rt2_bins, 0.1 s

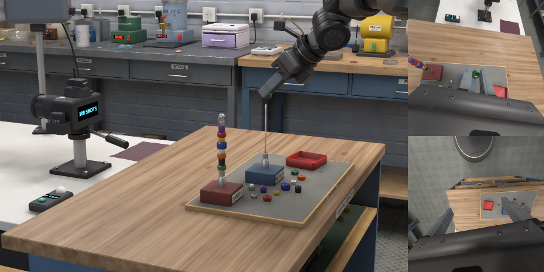R 449 -81 387, 0 0 -100, 0 100 0, 110. L 731 109 224, 67 -23 -71, -33 -95 0, 17. Camera 486 1609 517, 25 -94 -25, -97 -25 -1

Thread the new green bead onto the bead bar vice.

0 128 128 128 128 128 128 0 128 128 127 128 128 128 235
